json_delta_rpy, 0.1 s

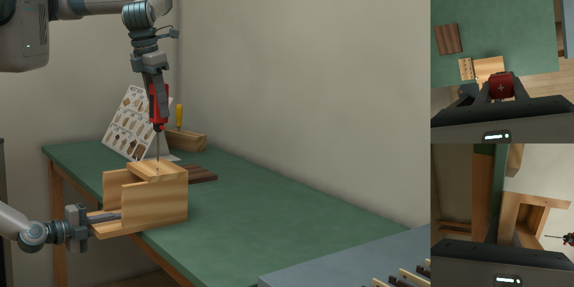R 448 -196 10, 80 60 -1, 1 1 100, 18. L 553 -202 336, 19 15 -97, 61 -79 0, 42. Base. Camera 812 -1563 599, -8 97 -25, 100 9 3

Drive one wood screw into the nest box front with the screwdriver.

{"right": {"grip": 0.00}, "left": {"position": {"x": -0.5, "y": -0.9, "z": -4.9}, "grip": 0.24}}
